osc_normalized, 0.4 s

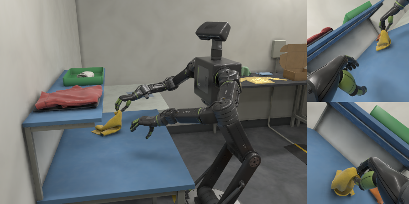R 577 -238 962, 50 9 -86, 84 18 51, 4, tips 16 41 123, 21 60 125, 4 59 125, -13 54 122, -28 56 109. L 503 140 964, 36 -27 -89, -73 51 -45, 67, tips 15 -6 124, 21 -88 125, 4 -88 125, -12 -89 122, -27 -89 109. Base. Camera 719 1440 1574, -20 -93 -31, -98 22 -1

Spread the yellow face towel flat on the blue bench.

[-0.172, 0.246, 0.278, 0.010, -0.032, 0.159, 1.00, 0.000, 0.000, 0.000, 0.000, 0.000, 0.000, 0.000, 0.000, 0.000, 0.000, 0.000, 0.000, 0.000, 0.000, 0.000, -0.047, 0.130, 0.056, -0.059, -0.068, -0.200, -0.41, 0.000, 0.000, 0.000, 0.000, 0.000, 0.000, 0.000, 0.000, 0.000, 0.000, 0.000, 0.000, 0.000, 0.000, 0.000, 0.000, 0.000, 0.000]
